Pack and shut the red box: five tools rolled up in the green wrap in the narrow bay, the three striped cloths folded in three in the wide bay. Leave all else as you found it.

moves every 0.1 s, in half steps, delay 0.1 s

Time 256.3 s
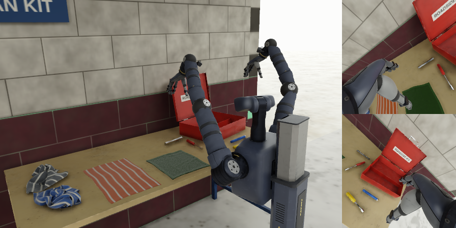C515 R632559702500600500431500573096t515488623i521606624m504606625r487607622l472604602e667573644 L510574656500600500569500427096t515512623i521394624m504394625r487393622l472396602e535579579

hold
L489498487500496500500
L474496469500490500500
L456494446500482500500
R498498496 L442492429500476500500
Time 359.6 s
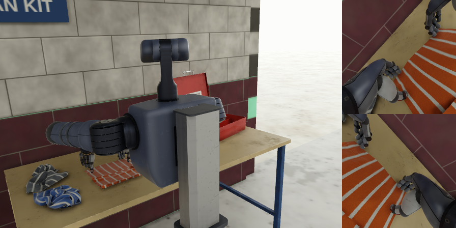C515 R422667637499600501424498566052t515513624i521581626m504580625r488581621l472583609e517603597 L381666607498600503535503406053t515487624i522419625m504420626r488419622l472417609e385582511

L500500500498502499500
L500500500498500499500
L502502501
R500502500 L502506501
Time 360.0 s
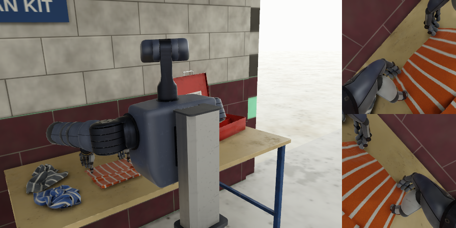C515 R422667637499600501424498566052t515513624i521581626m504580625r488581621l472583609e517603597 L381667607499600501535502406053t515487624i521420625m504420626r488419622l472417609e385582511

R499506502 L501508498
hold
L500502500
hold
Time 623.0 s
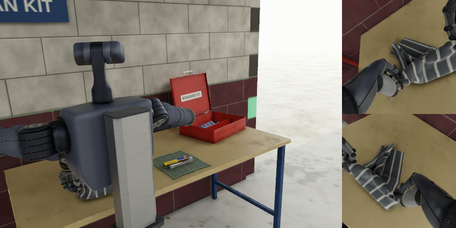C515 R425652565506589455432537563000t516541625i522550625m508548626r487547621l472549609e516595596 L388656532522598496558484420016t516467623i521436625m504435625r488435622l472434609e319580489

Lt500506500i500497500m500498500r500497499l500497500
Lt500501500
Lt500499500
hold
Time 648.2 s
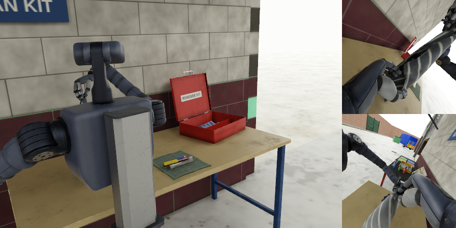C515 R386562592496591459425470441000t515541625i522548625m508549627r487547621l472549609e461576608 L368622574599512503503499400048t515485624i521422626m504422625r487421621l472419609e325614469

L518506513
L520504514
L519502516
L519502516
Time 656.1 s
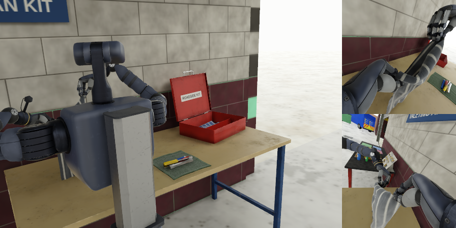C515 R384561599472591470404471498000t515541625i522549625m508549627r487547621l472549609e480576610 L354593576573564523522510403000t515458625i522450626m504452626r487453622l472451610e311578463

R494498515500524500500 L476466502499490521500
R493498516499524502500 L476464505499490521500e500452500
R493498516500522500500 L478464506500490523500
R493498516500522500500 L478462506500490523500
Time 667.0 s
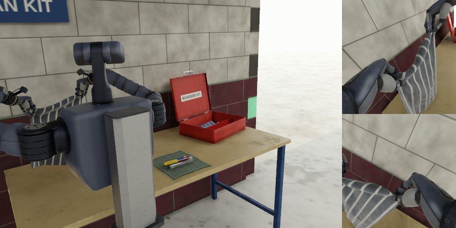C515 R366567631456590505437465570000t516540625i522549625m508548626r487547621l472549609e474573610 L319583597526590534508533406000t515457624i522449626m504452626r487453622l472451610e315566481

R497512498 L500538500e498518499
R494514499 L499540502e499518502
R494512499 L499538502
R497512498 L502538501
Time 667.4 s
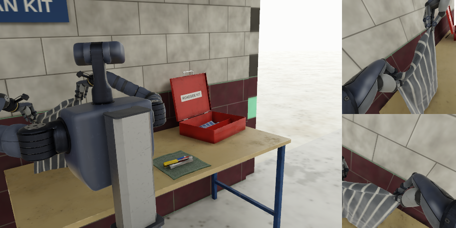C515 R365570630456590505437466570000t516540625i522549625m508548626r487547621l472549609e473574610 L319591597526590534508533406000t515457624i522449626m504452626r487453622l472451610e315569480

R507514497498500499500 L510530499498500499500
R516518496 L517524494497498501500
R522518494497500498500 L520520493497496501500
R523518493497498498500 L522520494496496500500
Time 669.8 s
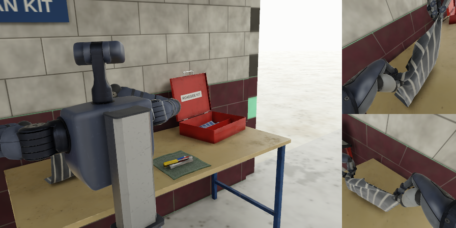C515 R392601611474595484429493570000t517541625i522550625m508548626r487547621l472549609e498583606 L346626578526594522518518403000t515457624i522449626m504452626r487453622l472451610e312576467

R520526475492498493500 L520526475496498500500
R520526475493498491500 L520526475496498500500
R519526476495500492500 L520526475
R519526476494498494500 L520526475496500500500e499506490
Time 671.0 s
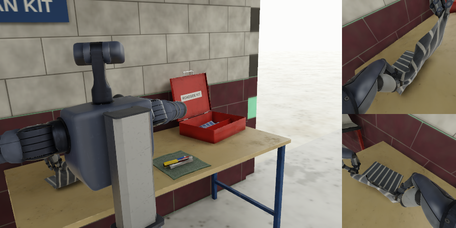C515 R405618594490595469427514567000t517541625i522550626m508548626r487547621l472549609e506586603 L359644561526595515522510403000t516456624i522449626m504452626r487453622l472451610e312586460

L500500500
hold
hold
hold
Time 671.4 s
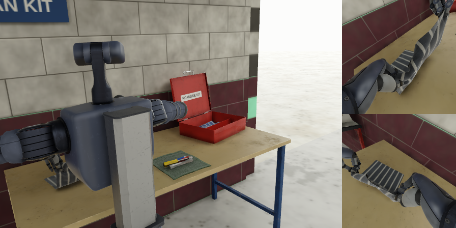C515 R405619593490595469427515567000t517541625i522550626m508548626r487547621l472549609e507586603 L359644560527595515522509403000t516456624i522449626m504452626r487453622l472451610e312586460

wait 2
R507514492497500498500 L503508495497496501500
R512526484496500495500 L507518488496494500500
R517530480 L511522486494496499500
R516530481498500496500 L510520487494496499500
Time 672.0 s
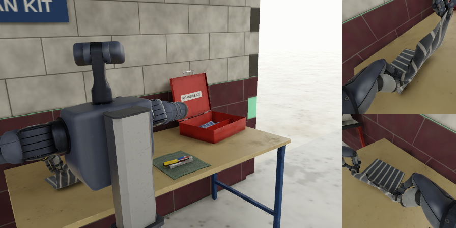C515 R406622592492594467427517566000t517541625i522550626m508548626r487547621l472549609e508587603 L360646559526595514525507403000t516456624i522449626m504452626r487453622l472451610e313588460

R514530480496498495500 L510520487497494498500
R514530480496498495500 L508520486497494498500
R516530481496498495500 L508520486494494499500
R517532480 L510520487494494499500
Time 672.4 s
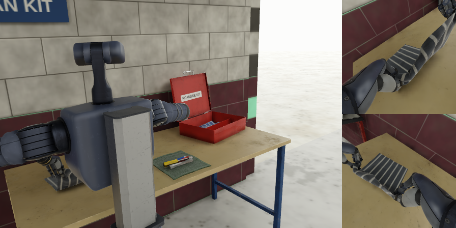C515 R410629587495594465427521565000t517541625i522550626m508549626r487547621l472549609e510588601 L362651556527596512528504404000t516456624i522449626m504452626r487453622l472451610e313591459

R516530481498500496500 L510520487496496500500
R516530481496500495500 L508520486496496500500e502504501
R512528484 L507518488494494499500
R510528487498498499500 L505514491
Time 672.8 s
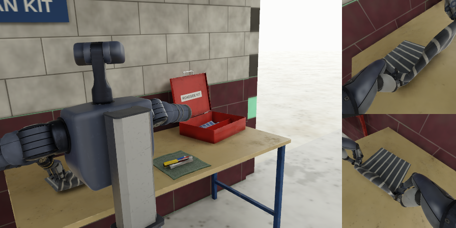C515 R413635583498593463427524564000t517541625i522550626m508549626r487547621l472549609e512590600 L364655553527596509532500405000t516456624i522449626m504452626r487453622l472451610e314593459

R508526491498498499500i497481491 L507512492497496498500
R508526491498498496500 L507512492497496498500
R508526491 L507512492496496500500
R509526489 L505514491494496499500
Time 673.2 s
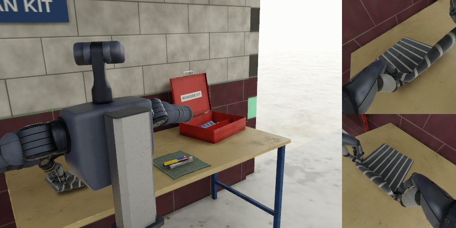C515 R415641581500592461427526563000t517542624i522551626m508549627r487547621l472549609e513591599 L365658551528596507535496406000t516456624i522449626m504452626r487453622l472451610e314594460

R509526489498498499500 L505512491495496497500
R509526489e504500498 L505512491497494498500
R508526491 L507512492497494498500
R508526491499500497500 L507514492497496498500
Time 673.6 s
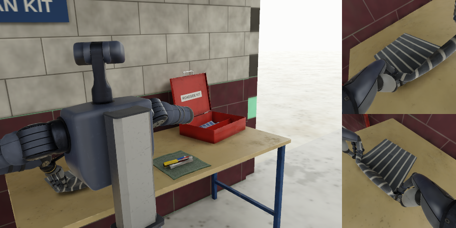C515 R417647578501592460427528562000t517542624i522551626m508549627r487547621l472549609e515592598 L366661549529595505538493408000t516456624i522449626m504452626r487453622l472451610e315596460

R509528489498498496500 L505514491496496500500
R506524490 L505512491496496500500
R504514493
hold
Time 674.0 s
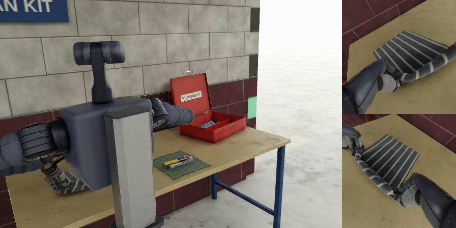C515 R419653576503591459426530561000t517542624i522551626m508549627r487547621l472549609e515594597 L368664547530595503541489410000t516456624i522448626m504452626r487453622l472451610e316598460

L501500498
R500500500
L500500500
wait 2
Lt503472485i497518492m500508495
Lt501484492i498507497m500500497r499494501l499495500
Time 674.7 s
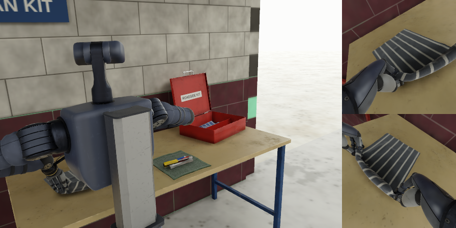C515 R419653576503591459426529561000t517542624i522551626m508549627r487547621l472549609e515594597 L368664547530595503541489410000t516456624i522448626m504452626r487453622l472451610e316598460

Lt500505499i499494500m500491499r499483502l499485500
Lt500516500i500487500m501480501r499482500l499482500
Lt500520501i499486499m501484500r501488499l501486500
Lm501489500r501494499
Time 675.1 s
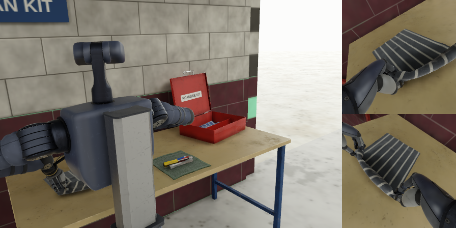C515 R419653576503591459426529561000t517542624i522551626m508549627r487547621l472549609e515594597 L368664547530595503541489410004t515461623i521442626m504442625r486438623l471437610e316598460

Lt500505501i500496500m500497500
hold
Lt500499500m500501500
hold
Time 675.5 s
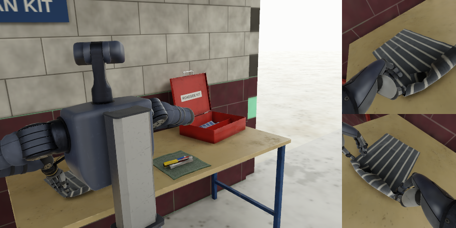C515 R419653576503591459426529561000t517542624i522551626m508549627r487547621l472549609e515594597 L368664547530595503541489410027t515474625i521432626m504432625r487432622l473431610e316598460

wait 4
L499498497t500504500i500496499m500496500r500496500l500495499
L494496490
L490492482499500502500i500497500
L487486476498500503500l500499500
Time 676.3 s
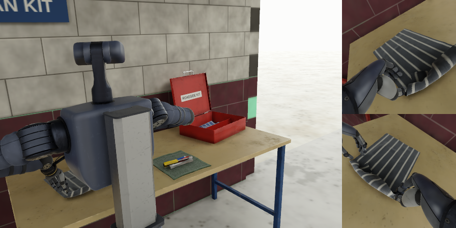C515 R419653576503591459426530561000t517542624i522551626m508549627r487547621l472549609e515594597 L367663546530595502541489410033t515477624i521429625m504429625r487429622l473426609e315598459

L485484470497500505500t500505500i500495500m500495500r500494500l500495500
L486482473497502505500
L490478478497502505500t500504500
L498470485498500508500
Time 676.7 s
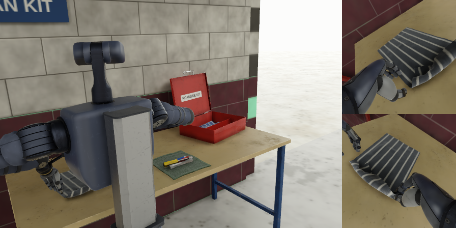C515 R419653576503591459426529561000t517542624i522551626m508549627r487547621l472549609e515594597 L364660540527596500541489410042t515481624i521424625m504425625r487423622l473422609e314594454

L502464492497500510500e494478510
L507462497495502509500
L508462498495502509500
L508460498495500509500
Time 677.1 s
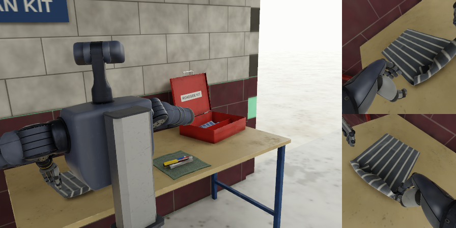C515 R419653576503591459426529561000t517542624i522551626m508549627r487547621l472549609e515594597 L365652538521598498541489410043t515482624i521424625m504424625r487423622l473421609e313590455

L507462497496500507500
L507464497496502507500
L507470497497502505500
L504478500497500505500
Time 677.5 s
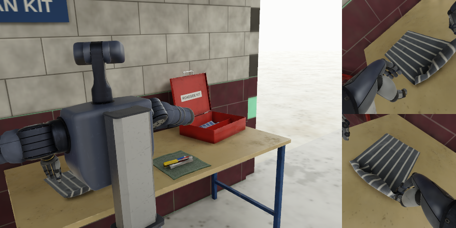C515 R419653576503591459426529561000t517542624i522551626m508549627r487547621l472549609e515594597 L366644537515599495541489410043t515482624i521424625m504424625r487423622l473421609e312587459

L503486499498500503500
hold
hold
R495494504
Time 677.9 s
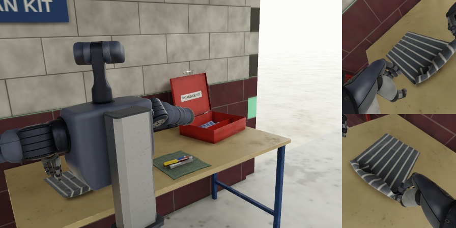C515 R419653576503591459426529561000t517542624i522551626m508549627r487547621l472549609e515594597 L366642537513599494542489410043t515482624i521424625m504424625r487423622l473421609e312585461

R489488510498498499500
R484482516498498496500
R480478518498498496500
R478480517498498496500
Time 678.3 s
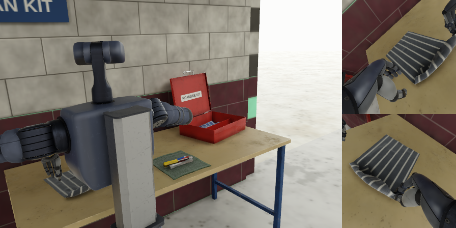C515 R417651578505591458426531560000t517542624i522551626m508549627r487547621l472549609e513594598 L366642537513599494542489410043t515482624i521424625m504424625r487423622l473421609e312585461

R477482519498498496500
R479488520498498496500
R479494520498498496500
R478502522498500496500
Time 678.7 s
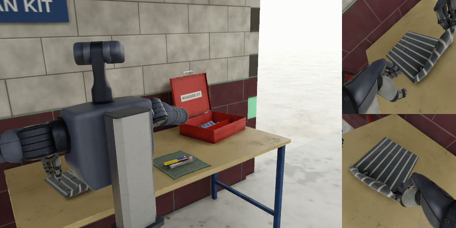C515 R412647583508590457426535558000t517542624i522551626m508549627r487547621l472549609e508594601 L366642537513599494542489410043t515482624i521424625m504424625r487423622l473421609e312585461

R475506522497500498500
R475510522497498498500
R477512523499498497500
R477514523499498497500
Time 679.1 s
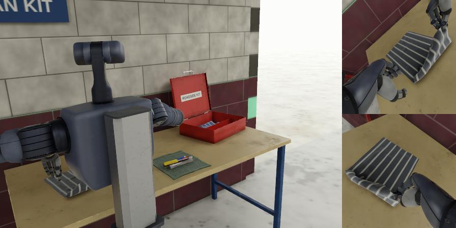C515 R407649587510589455426537557000t517542624i522551626m508549627r487547621l472549609e502596602 L366642537513599494542489410043t515482624i521424625m504424625r487423622l473421609e312585461

R475514522498498496500
R476514521498498496500
R476516521498498496500
R479518520
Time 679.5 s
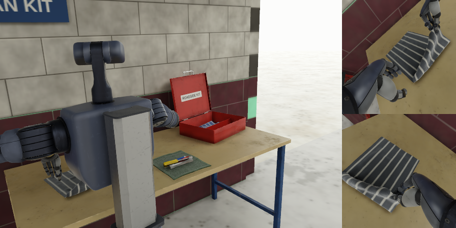C515 R402652592513587453427540555000t517542624i522551626m508549627r487547621l472549609e495598603 L366642537513599494542489410043t515482624i521424625m504424625r487423622l473421609e312585461

R482520519501500498500
R482522519502500497500
R481522517502498497500e475502504
R481522517502498497500
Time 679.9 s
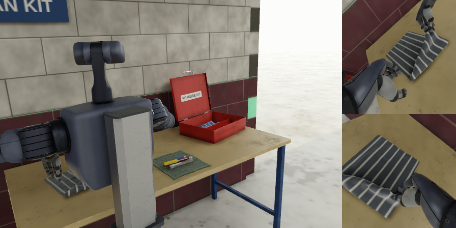C515 R397657597516587453427542554000t517542624i522551626m508549627r487547621l472549609e490601603 L366642537513599494542489410043t515482624i521424625m504424625r487423622l473421609e312585461

R482524519
R484522516502500497500
R487518513
R489514510501498498500
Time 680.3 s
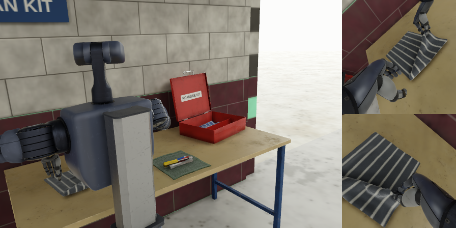C515 R394661600518587454428543554000t517542624i522551626m508549627r487547621l472549609e484602604 L366642537513599494542489410043t515482624i521424625m504424625r487423622l473421609e312585461

R492510505
R496504502
hold
hold
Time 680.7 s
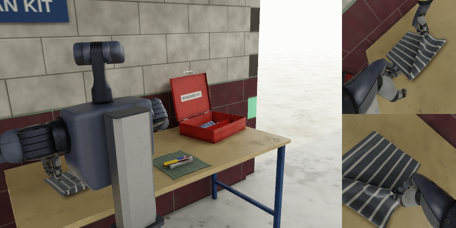C515 R392663602519587455428544554000t517542624i522551626m508549627r487547621l472549609e481603603 L366642537513599494542489410043t515482624i521424625m504424625r487423622l473421609e312585461

hold
R506494494
R513486487
R519478483501502503500
R521474480
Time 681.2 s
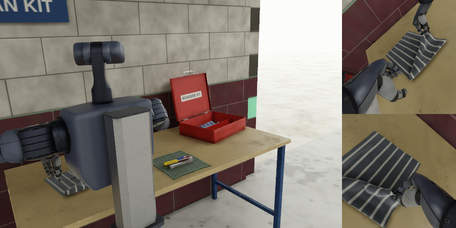C515 R394662600519587455428543554000t517542624i522551626m508549627r487547621l472549609e483602603 L366642537513599494542489410043t515482624i521424625m504424625r487423622l473421609e312585461

R524472479499500502500
R522472478499500502500
R522474478
R525476478499500502500
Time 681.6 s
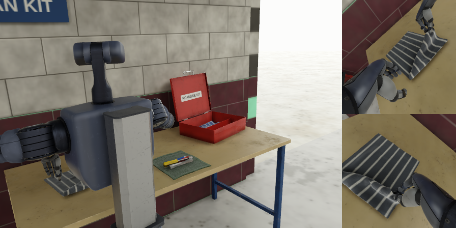C515 R398656596517588455427542554000t517542624i522551626m508549627r487547621l472549609e489600604 L366642537513599494541489410043t515482624i521424625m504424625r487423622l473421609e312585461

R526478476498502503500
R527482474
R527486474501502503500
R528490472501502503500
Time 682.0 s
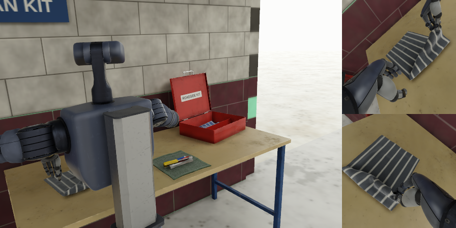C515 R404651591514588454427541555000t517542624i522551626m508549627r487547621l472549609e496598603 L366642537513599494541489410043t515482624i521424625m504424625r487423622l473421609e312585461

R531492472501502503500
R531494472501502503500
R528496472501502503500
R528498472499502502500
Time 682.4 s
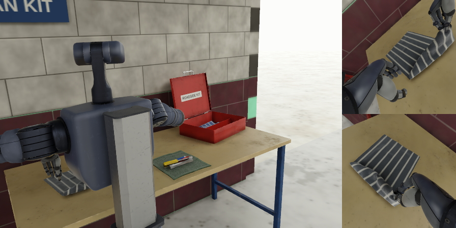C515 R410649585511589455427538557000t517542624i522551626m508549627r487547621l472549609e503596602 L366642537513599494541489410043t515482624i521424625m504424625r487423622l473421609e312585461

R528502472499502502500
R527508474
R527514474499502502500
R526520476
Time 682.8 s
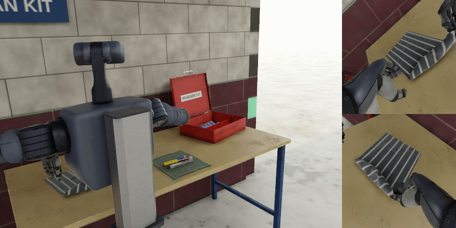C515 R416650579509589455427537558000t517542624i522551626m508549627r487547621l472549609e510595600 L366642537513599494542489410043t515482624i521424625m504424625r487423622l473421609e312585461

R524524475502500501500e523494493
R524524475502500501500
R524522475502502501500
R523522477
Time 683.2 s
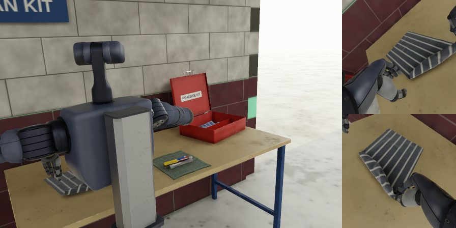C515 R421655573508589456427536559000t517542624i522551626m508549627r487547621l472549609e515594598 L366642537513599494542489410043t515482624i521424625m504424625r487423622l473421609e312585461

R522522478
R518518481501500503500
R513514487
R510510492500502500500
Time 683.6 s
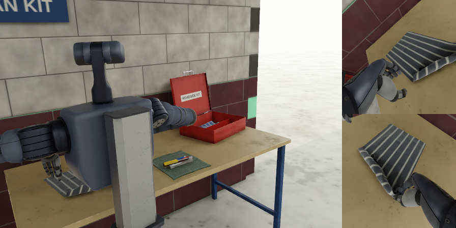C515 R426659568507590456427534559000t517542624i522551626m508549627r487547621l472549609e519594595 L366642537513599494542489410043t515482624i521424625m504424625r487423622l473421609e312585461

R505504496
hold
R501500498
hold
hold
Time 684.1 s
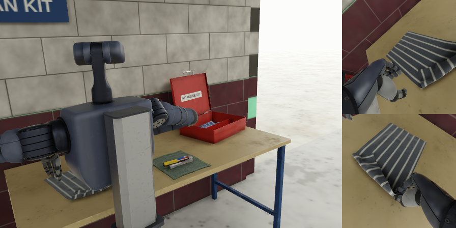C515 R427661567506590456428534560000t517542624i522551626m508549627r487547621l472549609e519595595 L366642537513599494542489410043t515482624i521424625m504424625r487423622l473421609e312585461

hold
Ri497481491
Rt501521490i498488495m496495496r500505501l499505500
Rt499501497i499505500m497507499r500510500l499512501
Rt499487500i499513500m498514499r500521502l499517500
Rt499484501i500514499r500515501l500512500
